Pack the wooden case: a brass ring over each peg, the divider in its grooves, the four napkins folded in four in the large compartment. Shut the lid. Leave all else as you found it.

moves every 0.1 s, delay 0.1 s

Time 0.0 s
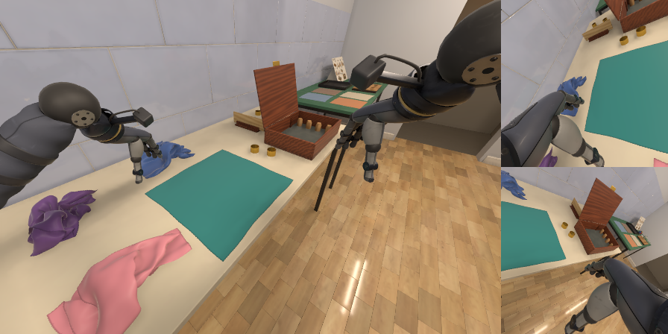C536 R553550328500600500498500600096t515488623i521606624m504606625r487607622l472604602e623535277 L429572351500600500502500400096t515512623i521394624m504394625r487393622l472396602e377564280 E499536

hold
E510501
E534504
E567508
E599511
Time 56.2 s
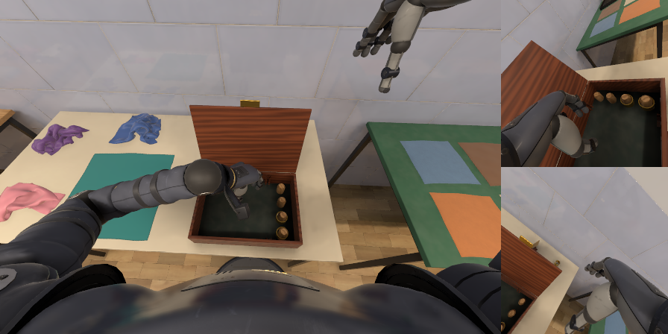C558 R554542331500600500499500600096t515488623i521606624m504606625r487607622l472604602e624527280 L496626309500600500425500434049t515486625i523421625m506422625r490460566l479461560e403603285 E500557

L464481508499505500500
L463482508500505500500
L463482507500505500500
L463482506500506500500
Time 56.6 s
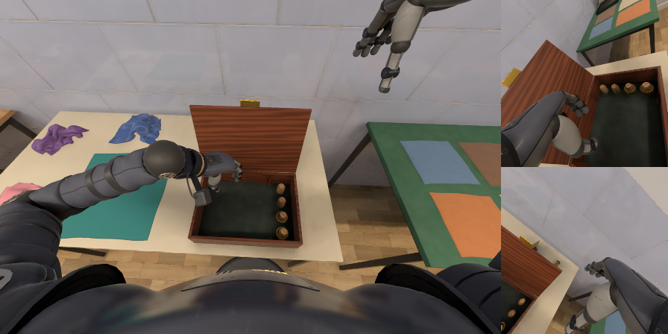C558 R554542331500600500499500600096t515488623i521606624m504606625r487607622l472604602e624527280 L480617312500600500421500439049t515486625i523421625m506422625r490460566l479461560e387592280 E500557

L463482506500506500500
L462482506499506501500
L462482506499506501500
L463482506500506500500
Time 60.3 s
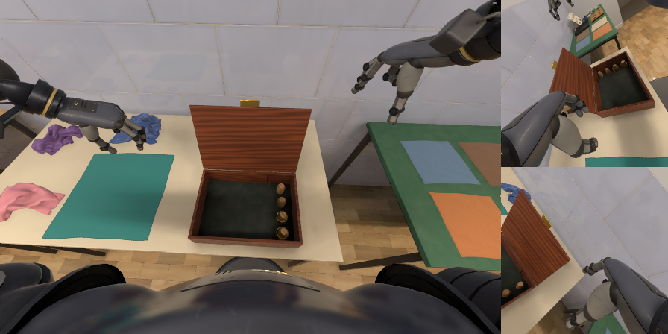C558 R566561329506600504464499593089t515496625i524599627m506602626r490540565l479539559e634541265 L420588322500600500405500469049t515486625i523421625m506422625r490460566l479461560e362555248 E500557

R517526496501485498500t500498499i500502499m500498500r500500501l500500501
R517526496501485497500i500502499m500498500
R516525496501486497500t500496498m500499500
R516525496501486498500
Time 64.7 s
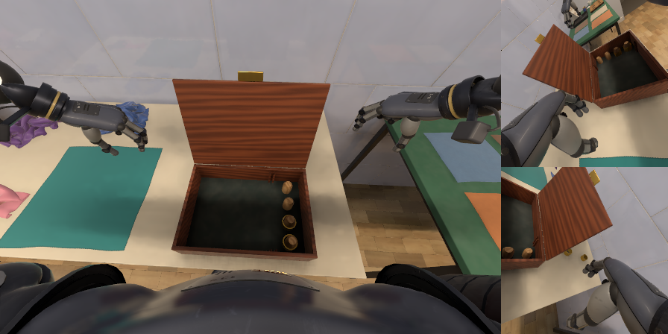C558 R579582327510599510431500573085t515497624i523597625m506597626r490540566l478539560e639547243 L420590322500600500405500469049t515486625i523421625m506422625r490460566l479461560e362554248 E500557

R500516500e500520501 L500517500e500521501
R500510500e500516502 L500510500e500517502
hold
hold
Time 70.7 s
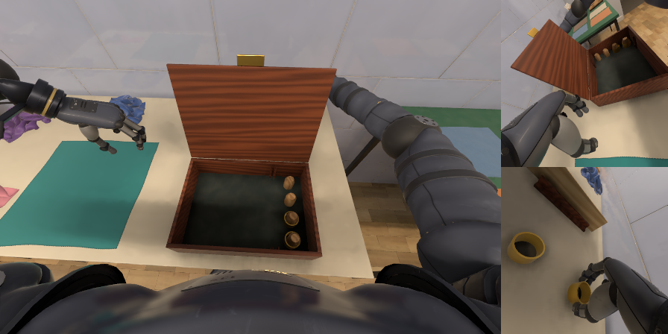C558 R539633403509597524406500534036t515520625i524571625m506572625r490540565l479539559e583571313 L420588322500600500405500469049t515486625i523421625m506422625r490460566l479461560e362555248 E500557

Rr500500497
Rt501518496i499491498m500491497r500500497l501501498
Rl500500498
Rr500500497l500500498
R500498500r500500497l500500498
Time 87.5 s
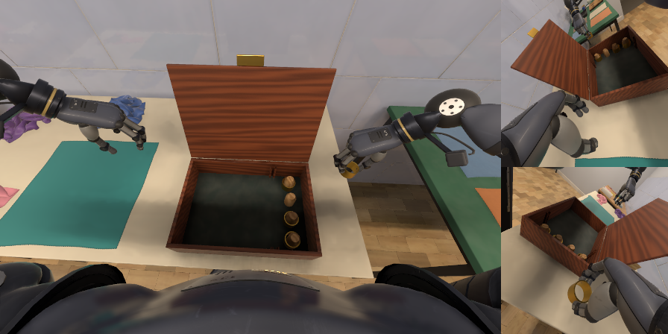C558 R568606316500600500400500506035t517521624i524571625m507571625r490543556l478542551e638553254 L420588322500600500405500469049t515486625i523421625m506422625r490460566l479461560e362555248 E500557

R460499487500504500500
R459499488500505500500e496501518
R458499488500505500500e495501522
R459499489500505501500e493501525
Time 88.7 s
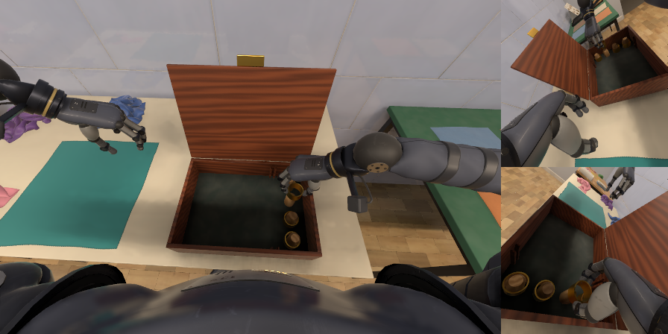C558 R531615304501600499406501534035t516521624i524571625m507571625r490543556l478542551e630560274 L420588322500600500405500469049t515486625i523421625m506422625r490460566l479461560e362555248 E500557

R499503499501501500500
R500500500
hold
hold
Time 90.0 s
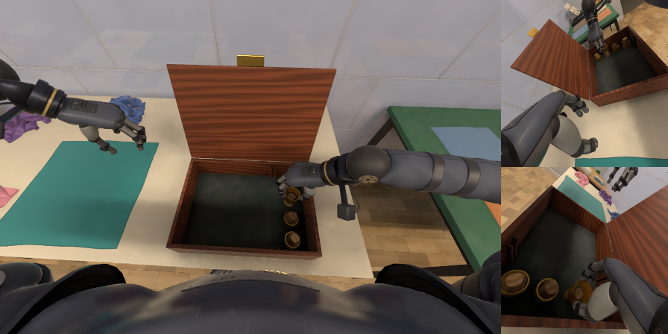C558 R531621304500600500407500536035t516521624i524571625m507571625r490543556l478542551e630562274 L420588322500600500405500469049t515486625i523421625m506422625r490460566l479461560e362555248 E500557

hold
hold
hold
R500500500t501509499i499495499m500496499
Rt500501500i500499500m500499500
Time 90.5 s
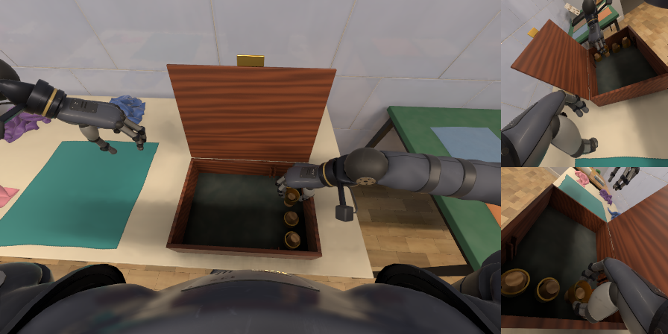C558 R531622304500600500407500536035t516521624i524571625m507571625r490543556l478542551e630563274 L420588322500600500405500469049t515486625i523421625m506422625r490460566l479461560e362555248 E500557

Rt500499500i500502500m500502500
Rt500498500i500503500m500503500
Rt500497500i500504500m500504500
Rt500495500i500506500m500505500r500499502l500499501
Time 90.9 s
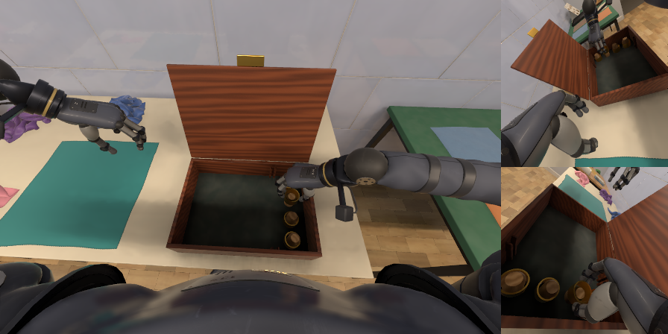C558 R531622304500600500407500536040t516518625i524574625m507574625r490543556l478542551e630563274 L420588322500600500405500469049t515486625i523421625m506422625r490460566l479461560e362555248 E500557

Rt500497500r500497503l501498505
Rr500498506l500499503
Rr500499504l501499505
Rt499499500l501499504
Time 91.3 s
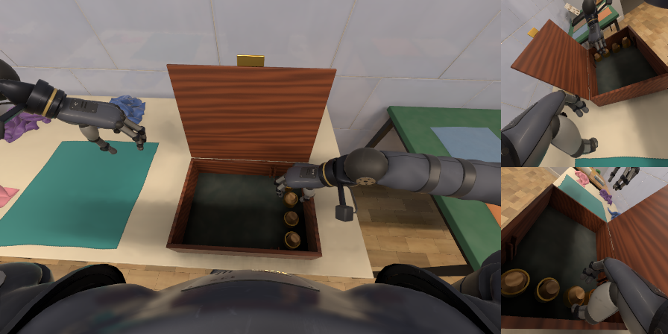C558 R531622304500600500407500536048t516515625i524579625m507578625r490540559l478540555e630563274 L420588322500600500405500469049t515486625i523421625m506422625r490460566l479461560e362555248 E500557

Rr500500502
Rr500500502l500499502
Rr500500502
Rr500500502
Rt499499499r500500502
R501496500500499500500r500500502
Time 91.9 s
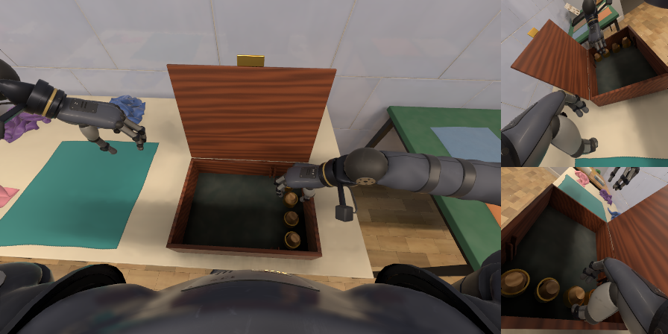C558 R531622304500600500407500536048t515515625i524579625m507579625r490540564l478539559e630563274 L420588322500600500405500469049t515486625i523421625m506422625r490460566l479461560e362555248 E500557

R501490500500498500500
R502481501500496500500t499497500
R504471502500493500500
R508467504500493500500t500500501
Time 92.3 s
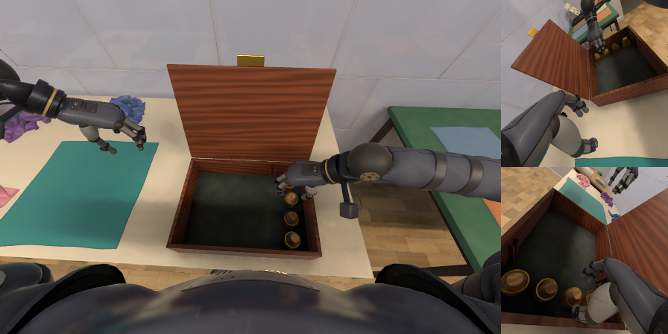C558 R532616304501600500405500531049t515514624i524579625m507579625r490540566l478539559e630559274 L420588322500600500405500469049t515486625i523421625m506422625r490460566l479461560e362555248 E500557

R515469506500494500500
R524474507499496500500
R530478509499497500500
R534480510
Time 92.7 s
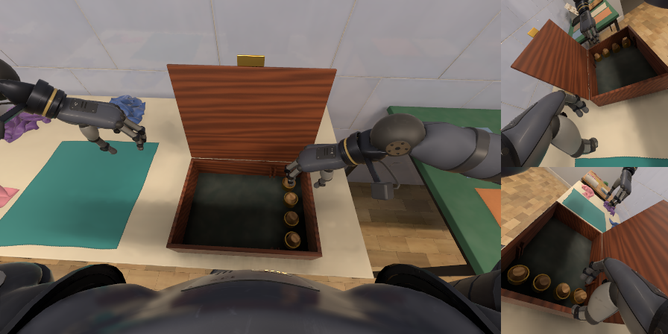C558 R538605307501600500403501524049t515514625i524579625m507579625r490540566l478539559e633554268 L420588322500600500405500469049t515486625i523421625m506422625r490460566l479461560e362555248 E500557

R535481511500499500500
R535482511500499500500
R534483511
R529486509500499500500
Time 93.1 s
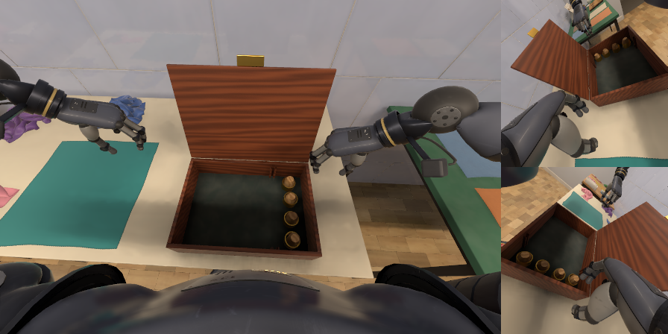C558 R555595312500600500402500522049t515515625i524579625m507579625r490540566l478539559e637551255 L420588322500600500405500469049t515486625i523421625m506422625r490460566l479461560e362555248 E500557

R521490506
R512494504
hold
hold
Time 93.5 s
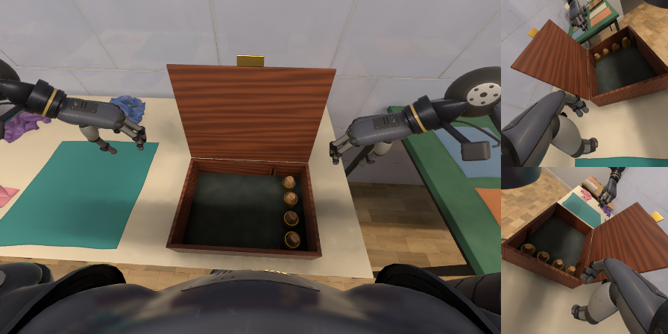C558 R563591314500600500402500521049t515515625i524579625m507579625r490540566l478539559e638550252 L420588322500600500405500469049t515486625i523421625m506422625r490460566l479461560e362555248 E500557

R500500500
hold
L499500499
B500500497
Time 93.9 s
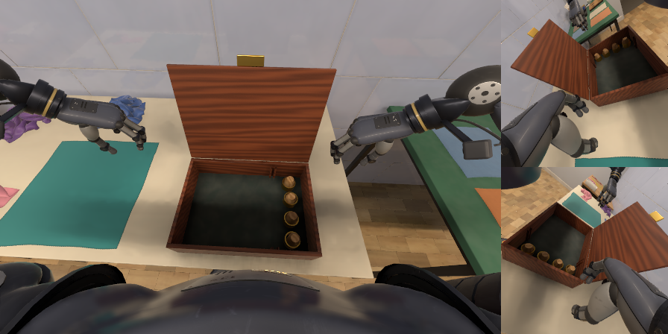C558 R563591314500600500402500521049t515515625i524579625m507579625r490540566l478539559e638550252 L420588322500600500405500469049t515486625i523421625m506422625r490460566l479461560e362555248 E500557

R502500499 L498500498500499500500 B500500494
R504500497500501500500 L498500498 B500500491
R505500496 L497500497500499500500 B500500488
R504500497500501500500 L495500495500499500500 B500500485
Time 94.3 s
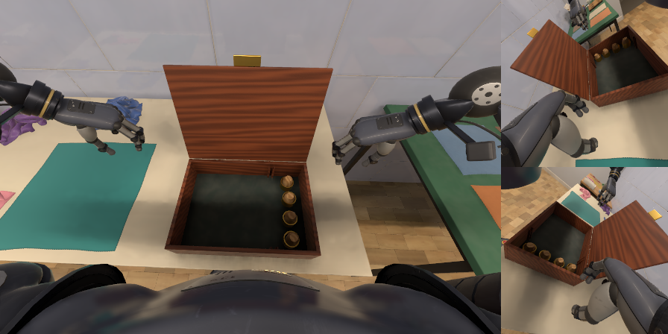C558 R564591314500600500402500522049t515515625i524579625m507579625r490540566l478539559e638550250 L419588321500600500405500468049t515486625i523421625m506422625r490460566l479461560e362553246 E500557

R504500497 L493500494500498500500 B500500483
R503500497500501500500 L491500493500497500500 B500500482
R503500498500502500500 L489500491500497500500 B500500480
R503500499 L489500489500497500500 B500500479
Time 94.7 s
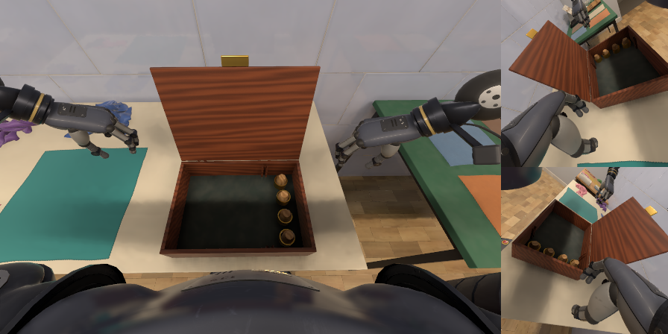C558 R566591312500600500403500524049t515515625i524579625m507579625r490540566l478539559e639550248 L415589318500600500407500464049t515486625i523421625m506422625r490460566l479461560e362547240 E500557

R502500499 L488499489500496500500 B500500478
R502500499 L487499489500496500500 B500500478
R501500499 L487500487500496500500 B500500477
L487500486500496500500 B500500478
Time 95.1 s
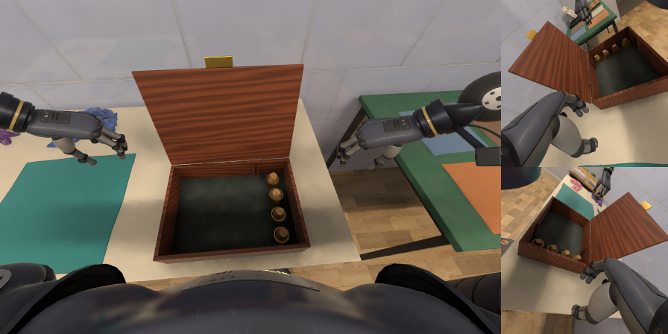C558 R567591312500600500403500524049t515515625i524579625m507579625r490540566l478539559e639550247 L409588312500600500409500459049t515486625i523421625m506422625r490460566l479461560e363538230 E500557

L487500487500496500500 B500500479
L487500487500496500500 B500500480
R499500501 L487500487500496500500 B500500481
R498500501 L488500487499496500500 B500500483
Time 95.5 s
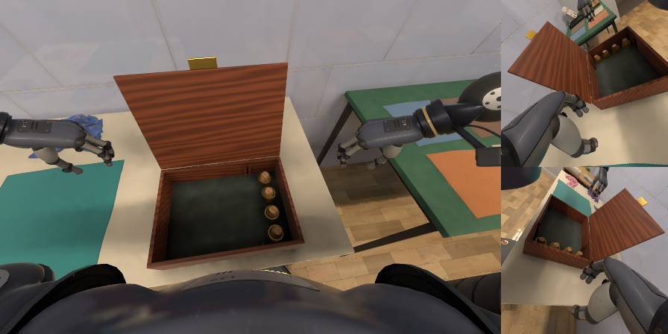C558 R566591312500600500403500524049t515515625i524579625m507579625r490540566l478539559e639550247 L404588307500600500412500453049t515486625i523421625m506422625r490460566l479461560e365531222 E500557

R497500502 L490500488499497500500 B500500486
R497500502500499500500 L491500489500497500500 B500500488
R496499503500498500500 L492500490500497500500 B500500491
R496499502 L493500492500498500500 B500500494
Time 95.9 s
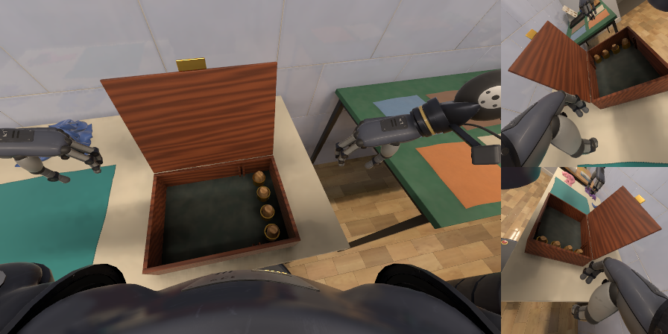C558 R565591313500600500403500523049t515515625i524579625m507579625r490540566l478539559e638550249 L400588301500600500414500449049t515486625i523421625m506422625r490460566l479461560e368527215 E500557

R496500503500499500500 L494500494500498500500 B500500497
R496500503500499500500 L496500495
R496500502500499500500 L497500496500499500500
R497500501500499500500 L498500497
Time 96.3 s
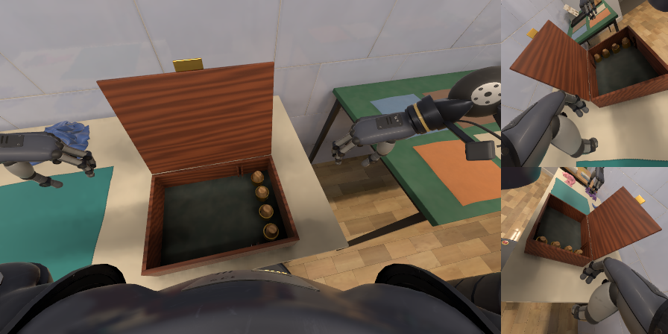C558 R563591314500600500402500521049t515515625i524579625m507579625r490540566l478539559e638550252 L398588299500600500415500447049t515486625i523421625m506422625r490460566l479461560e369525212 E500557

R499500501 L499500498
hold
R500500500
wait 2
L499501507500502500500t500499500
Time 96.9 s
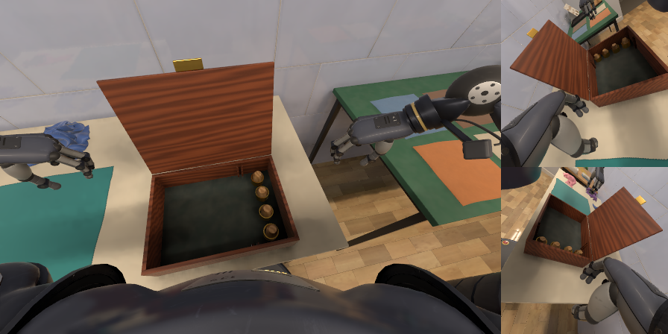C558 R563591314500600500402500521049t515515625i524579625m507579625r490540566l478539559e638550252 L397588299500600500415500447049t515486625i523421625m506422625r490460566l479461560e369525212 E500557

L497501516500504500500
L494503527500507500500t500494500i500503500m500502500
L491504537500509500500t500497500m500503500
L491504542500510500500t500495499
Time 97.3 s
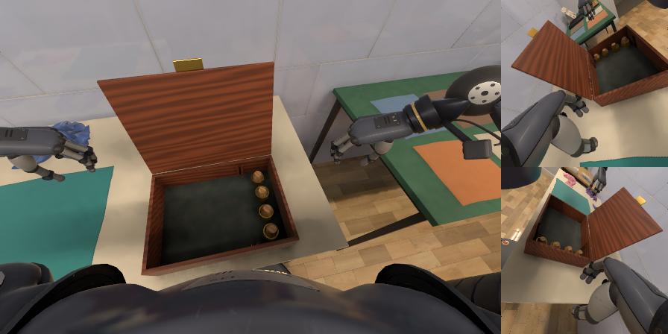C558 R563591314500600500402500521049t515515625i524579625m507579625r490540566l478539559e638550253 L396589305500600500412500452047t516484625i523422625m506422625r490460566l479461560e366530220 E500557

L492504543500510500500t499499500i500502500m500502500
L494504542500509500500t500495499i500503499
L497505542500508501500t500501500i500501500
L501507543501507501500t500501500
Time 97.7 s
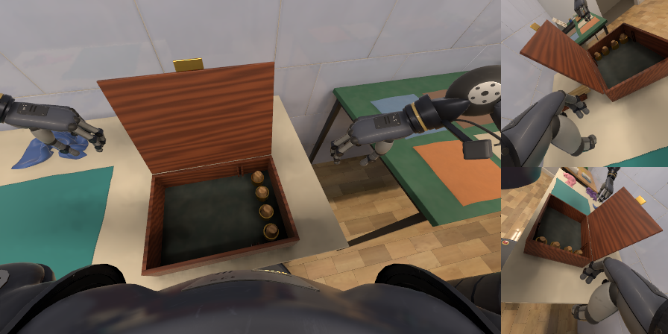C558 R563591314500600500402500521049t515515625i524579625m507579625r490540566l478539559e638550252 L392591326501600499406500467038t515479624i523426625m506425625r490460566l479461560e362554247 E500557

L504508543501505501500
L507508542500504501500
L508509542500504501500
L508509542501503501500
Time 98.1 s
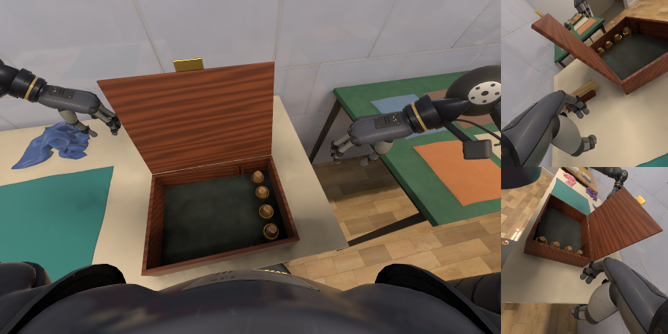C558 R563591314500600500402500521049t515515625i524579625m507579625r490540566l478539559e638550252 L394594343501600499403500474040t515481624i523425625m506425625r490460566l479461560e368565264 E500557

L509509541501503501500e523503542
L513508537501503501500
L518507532501502501500
L526506524
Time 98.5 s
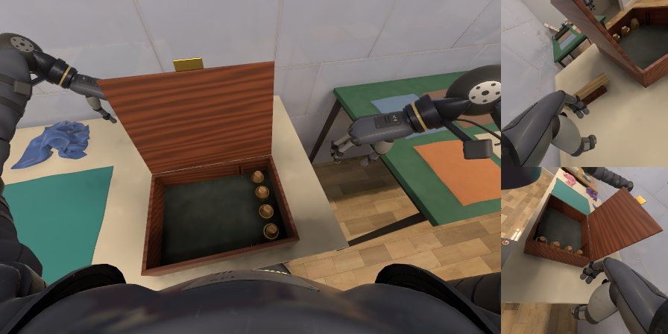C558 R563591314500600500402500521049t515515625i524579625m507579625r490540566l478539559e638550252 L399599362500600499402500479040t515481624i523425625m506425625r490460566l479461560e381568287 E500557

L533505516501501500500
L539505511
L542506508
L542505507
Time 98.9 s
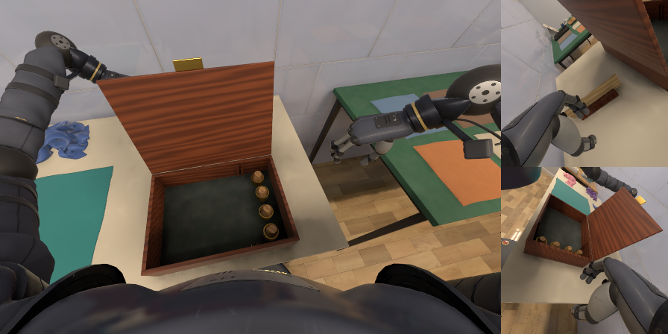C558 R563591314500600500402500521049t515515625i524579625m507579625r490540566l478539559e638550253 L414601369500600500402500481040t515481624i523425625m506425625r490460566l479461560e387571293 E500557

L542505507
L541506506e512504509
L537509505
L528513503t500495500i500503500m500502500
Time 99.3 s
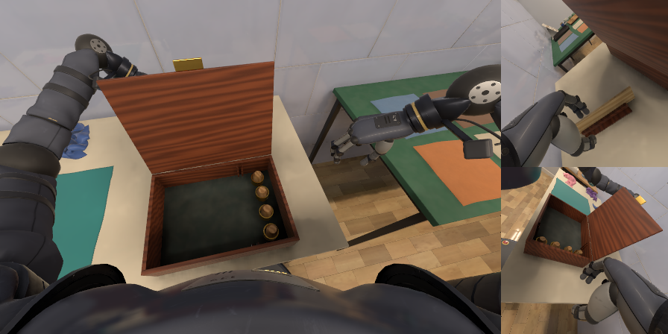C558 R563591314500600500402500521049t515515625i524579625m507579625r490540566l478539559e638550252 L433604372500600500402500481040t515481624i523425625m506425625r490460566l479461560e392573297 E500557

L520518501t500498500i500502500
L511517499t500495499i500503499m500503499
L505512499t500501500i501500500m501501500
L501506499
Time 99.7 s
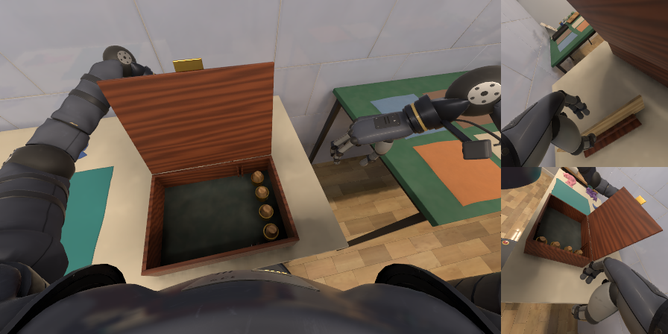C558 R563591314500600500402500521049t515515625i524579625m507579625r490540566l478539559e638550252 L440611373500600500402500481035t515477624i523428625m506427625r490460566l479461560e394576297 E500557

Li500499501
hold
hold
L500502500t500499500i500501499m500501500
L500506500t500497500i500504499m500504500
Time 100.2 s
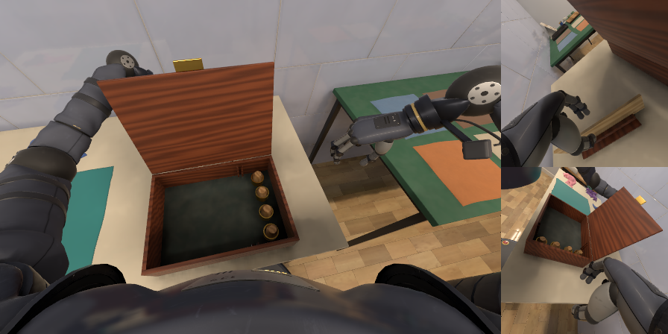C558 R563591314500600500402500521049t515515625i524579625m507579625r490540566l478539559e638550252 L440612372500600500402500481036t515479624i524427626m507428625r490460566l479461560e394577297 E500557

L500511500t500496500m500502500
L500515501500499500500t500498500i500502500m500503500
L500517501t500499500i500499500m500501500
L499516501t500494499i500502500m499504499r500500499l500500499
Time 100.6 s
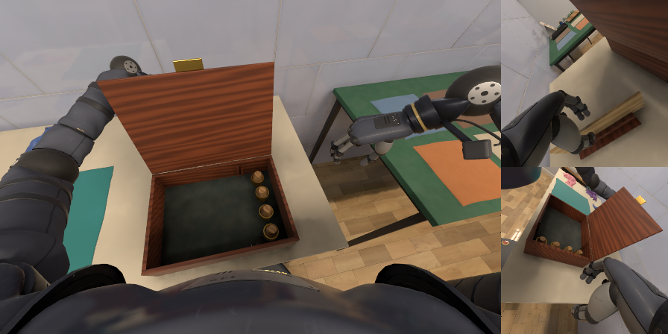C558 R563591314500600500402500521049t515515625i524579625m507579625r490540566l478539559e638550252 L440618373500600500402500480029t515475624i524431625m507431625r490460566l479461560e395580296 E500557

L499512500t499500500i500499500m499500500r500500501l499500500
L500508500t500495499i500503500m500503499r500500499l500500499
L500504500500499500500t500499501m500502501r500500501l500500501
Lt500498500i500501500m500501500l501500500
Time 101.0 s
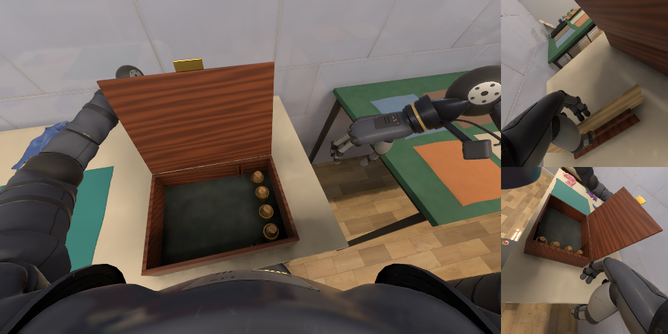C558 R563591314500600500402500521049t515515625i524579625m507579625r490540566l478539559e638550252 L440623373500600500402500480024t515472624i524432625m506434624r490460565l478461559e396581296 E500557

Lt501491498i499504499m500504499r500500498l500499498
Lt500499500i499500500m500501500r499500500l501500500
Lt500500501i500501501m500502501r500500501l500500501
Lt499500501i501502501m500503501
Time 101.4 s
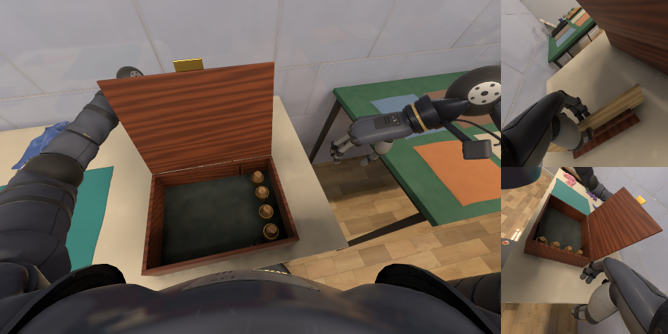C558 R563591314500600500402500521049t515515625i524579625m507579625r490540566l478539559e638550252 L440623373500600500402500479016t516466623i523435625m506436624r490460565l479461558e395581296 E500557

Lt500497500i501504500m500505500
Lt500496500i500506500m500505500
Lt500496500i500505500m500505500
Lt500497500i500505500m500505500
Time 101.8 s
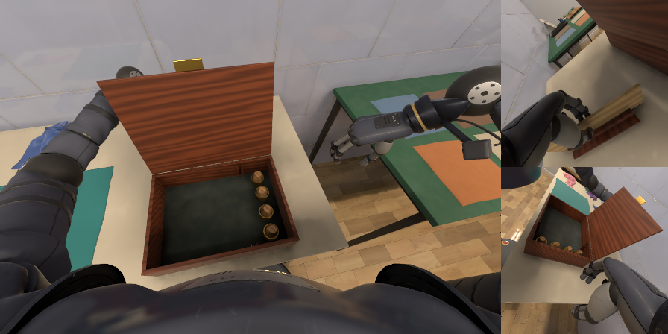C558 R563591314500600500402500521049t515515625i524579625m507579625r490540566l478539559e638550252 L440623373500600500402500479010t515465624i524439626m506441625r490460566l479461560e395581296 E500557

Lt500496500i500506500m500505500
Lt500496500i500506500m500505500
Lt500501500i500506500m500500499
Lt500493498i499503499m500504498r500500499
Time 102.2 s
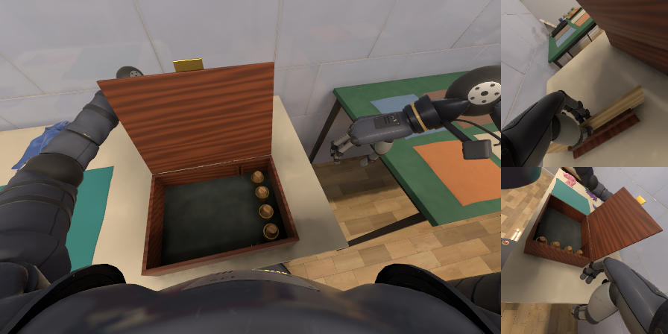C558 R563591314500600500402500521049t515515625i524579625m507579625r490540566l478539559e638550252 L440623373500600500402500479004t515463625i524445626m506445626r490460566l479461560e395581296 E500557

Lt502481492i498507496m499509495r500500497l500500498
Lt503470487i497512494m499513493l501500497
Lt504469485i497514493m499514492r500500497
Lt504471486m499515492r500500497l501499497
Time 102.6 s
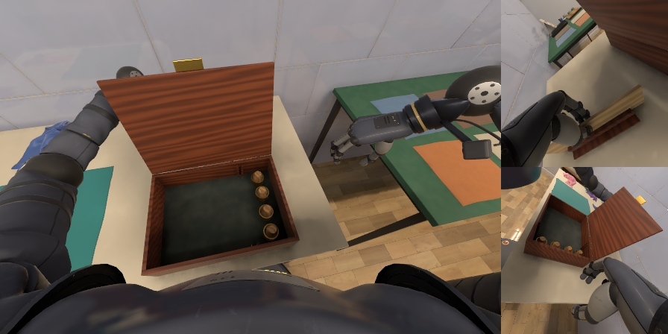C558 R563591314500600500402500521049t515515625i524579625m507579625r490540566l478539559e638550252 L440623373500600500402500479001t515462624i524446625m506446625r490460564l479461558e395581296 E500557

Lr500500497
Lr500500497l500500498
Lr500500497l500500498
L500499500
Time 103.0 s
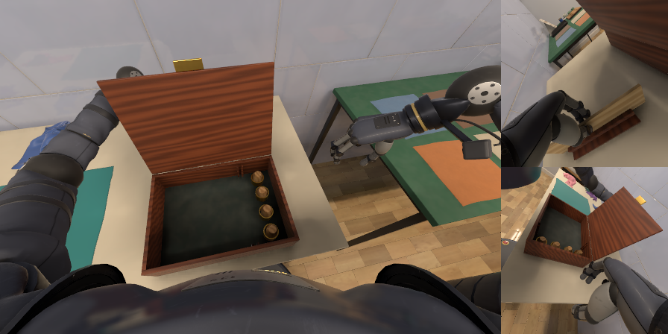C558 R563591314500600500402500521049t515515625i524579625m507579625r490540566l478539559e638550252 L440623373500600500402500479000t516461624i525446625m506446625r490460561l479460555e395581296 E500557

L500496500r500499497l500499498
L500492500
L500486500
L499481500r499499499l500499499
